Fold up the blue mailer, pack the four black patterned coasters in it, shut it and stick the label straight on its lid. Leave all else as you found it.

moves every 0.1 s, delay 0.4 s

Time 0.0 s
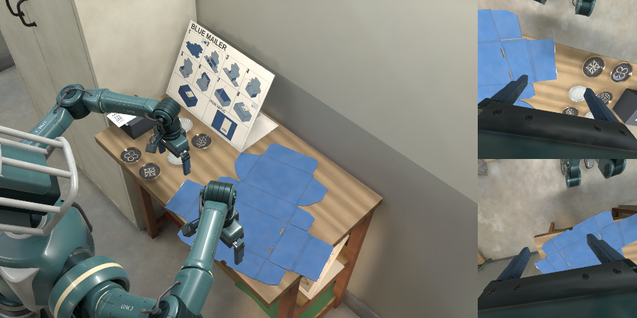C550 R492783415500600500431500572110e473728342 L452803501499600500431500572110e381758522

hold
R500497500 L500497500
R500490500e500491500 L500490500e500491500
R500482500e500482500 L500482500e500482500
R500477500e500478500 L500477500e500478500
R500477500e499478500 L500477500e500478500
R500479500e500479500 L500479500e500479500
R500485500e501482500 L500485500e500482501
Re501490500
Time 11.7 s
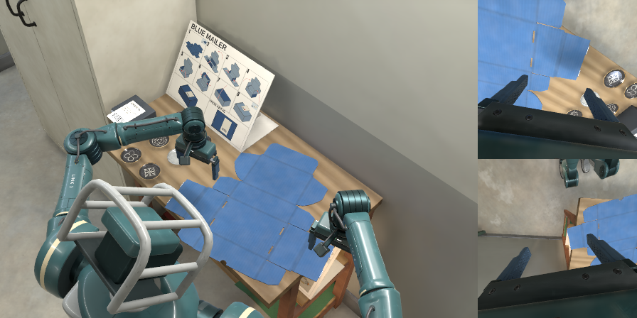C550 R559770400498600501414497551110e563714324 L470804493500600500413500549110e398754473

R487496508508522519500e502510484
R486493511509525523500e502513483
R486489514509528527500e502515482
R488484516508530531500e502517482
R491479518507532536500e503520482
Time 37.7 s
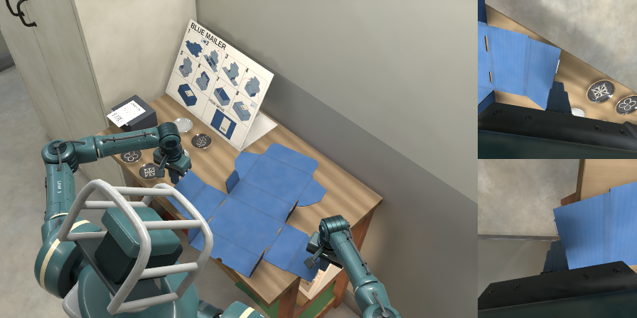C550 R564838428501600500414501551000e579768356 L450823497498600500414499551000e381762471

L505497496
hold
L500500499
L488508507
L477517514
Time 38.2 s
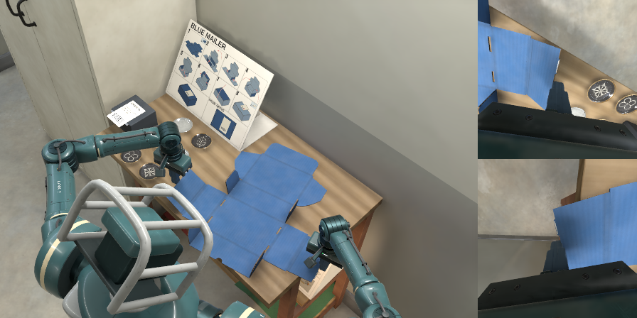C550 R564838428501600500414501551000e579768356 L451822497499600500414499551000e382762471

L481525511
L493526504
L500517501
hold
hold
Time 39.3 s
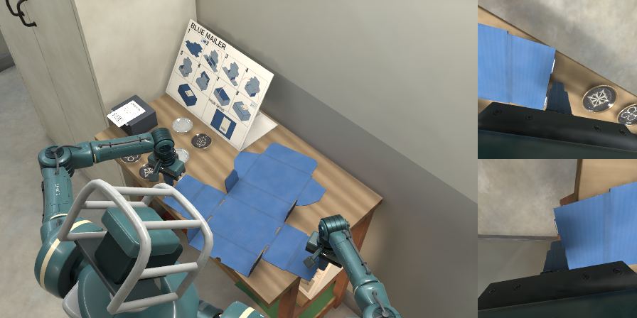C550 R563838429500600500414500551000e579768357 L444833500499600500414500551000e378767469

L505501497
R499498501 L504499498500500499500
R498490501502500503500 L503494498498500496500
R497481502505500507500 L504488498495500493500
R495476502507499512500 L505481497493500489500e490493497
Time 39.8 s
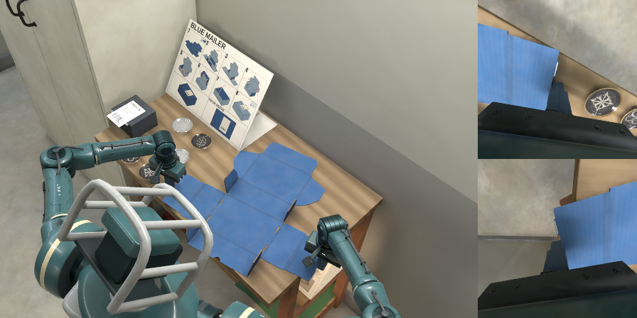C550 R563838429500600500414500552000e578768357 L445835500499600500414499551000e379768470

R494475503509499515500 L506477496491500486500
R492473505509500515500 L508473495491500484500
R488470507509500515500 L512471493491500484500
R483469510509500514500 L516469490492500486500
R480470512508500512500 L520469487492500488500
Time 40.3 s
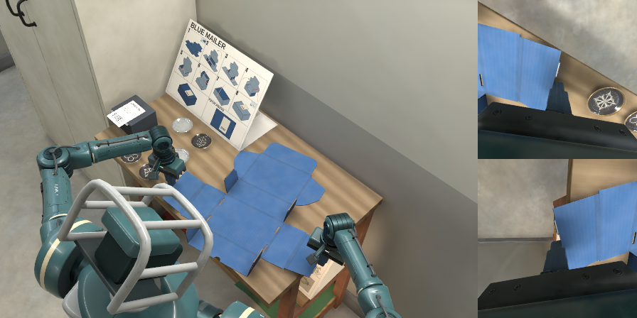C550 R562831430490599506415488551000e579767353 L447830499509599493415511551000e376766469

R475472515506500510500e500494505 L524472485493500490500
R471474518505500509500 L528475483495500492500
R468479520504500507500 L532479481496500493500
R466484520503500506500 L535483479496500494500e515496506
R464489521503500505500 L536489478497500495500
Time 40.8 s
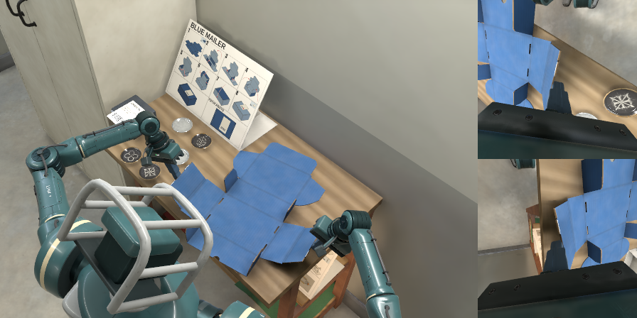C550 R554815434464591522422458547000e580766347 L455814494536591478422542546000e371765467

R463494522503500504500 L537495477498500496500
R463501523 L538501477
R463505523 L537505478499500499500
R465510522500500501500 L535510478
R469513519e490502527 L531513481e523503503
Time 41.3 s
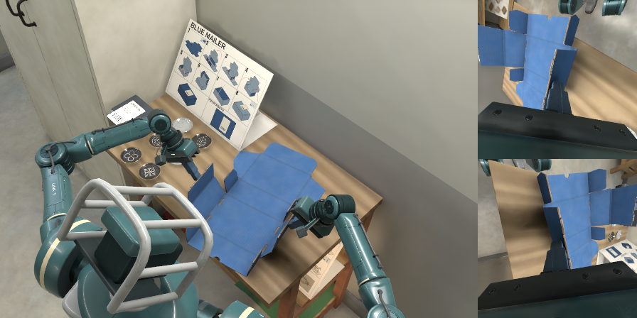C550 R536804445453584529429445543000e579764356 L473803484547584472428555543000e378764470

R480511512e493502516 L521510487
Re497502506 L507504496
R512494493 L488495508
R528487483 L471488518
R538488477 L462488523
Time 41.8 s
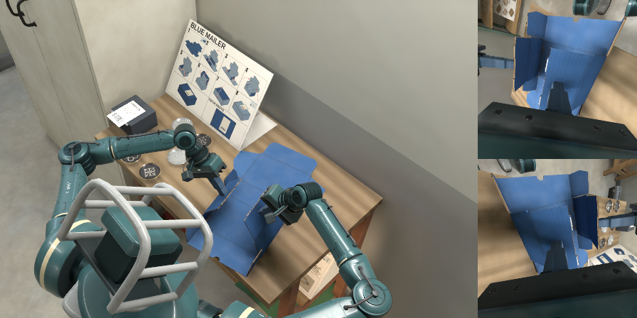C550 R516808457451582529430443543000e574766372 L492807472549582470429557542000e392766473

R541493475 L459493525
R542502474e509499466 L458502526
R542510475500498499500e507500467 L459509525
R539516477504493497500 L462516524
R535516479507488495500 L465516522e481503492
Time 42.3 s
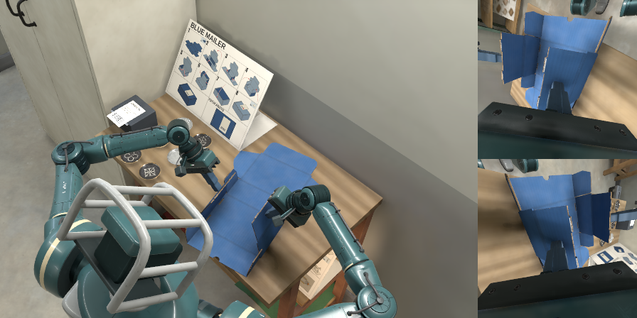C550 R527804450451582530430443543000e578766361 L481804478549582470429557542000e382765471

R532502481508486494500 L468502519e485496494
R527486485508485494500 L474485515501500501500
R518484499507486492500 L491477502503500504500
R508491515506486489500 L510477489504500507500
R504494522505486488500 L522482481505500507500
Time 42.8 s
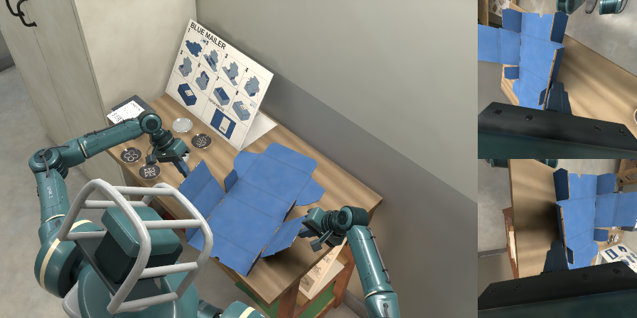C550 R549810437451582529423444529000e580767345 L460809491549582470430557542000e370766466

R504493522505486488500 L526487478505500505500
R504493522505486488500 L527494477504500503500
R505494523505487488500 L529500477504500500500
R504494523505487487500 L530503477504500499500e514496504
R503494522505487487500 L529503477504500499500
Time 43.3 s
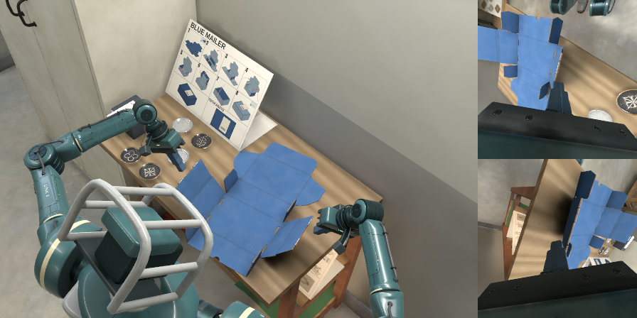C550 R556804441457586527411454502000e580765351 L460799489542587475425549545000e372762467

R502496521505487488500 L529503478504500499500
R501500521505486488500 L529504478503500499500
R498502522503486488500e492494522 L529505478503500499500
R495505523502487487500e490493524 L529507477504500499500
R492509523501487486500e488496524 L527512479503500499500
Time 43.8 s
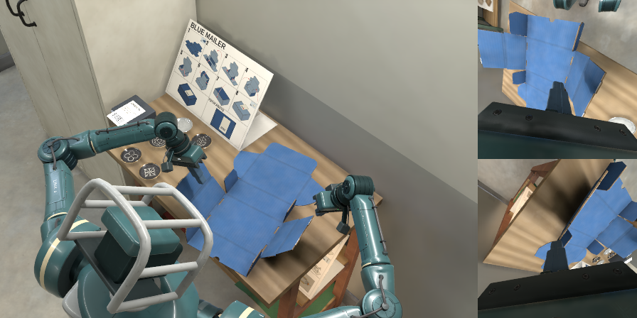C550 R558800454472592526407479471000e576761366 L478798476541590483425544549000e384759471

R490513522501487486500e487497525 L525519480
R489513522501487487500 L522524483
R490513522501487487500 L519527485
R491514522501487486500 L518529486e517509500
R491516522500487487500 L518530486
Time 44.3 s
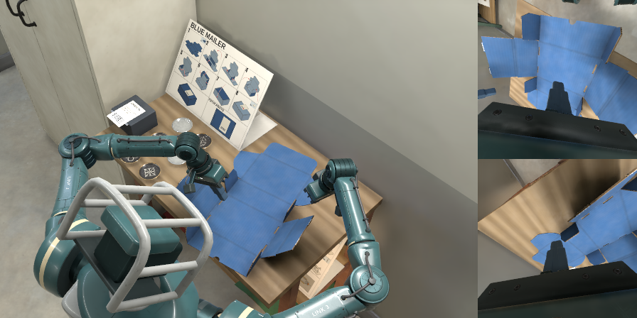C550 R556803465486596525414501448000e571759377 L492802465542590488425541551000e395759473

R493522523498486488500 L518530486
R496528523496487490500 L517528487
R498528519495490492500 L513522489
R501522513496493495500 L509515493
R501512507498496498500 L505508496
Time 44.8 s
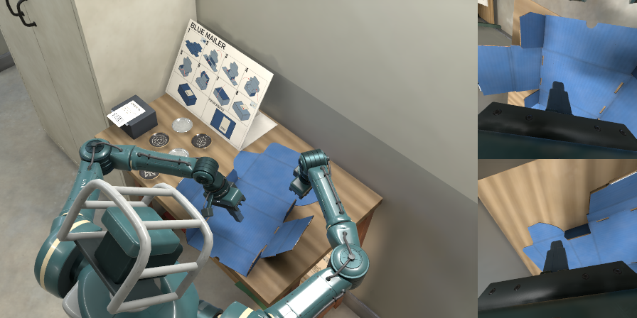C550 R551811477504597525433521428000e563759390 L503818456542590488425542551000e406766474

hold
hold
hold
hold
R498509499500501500500 L498508501
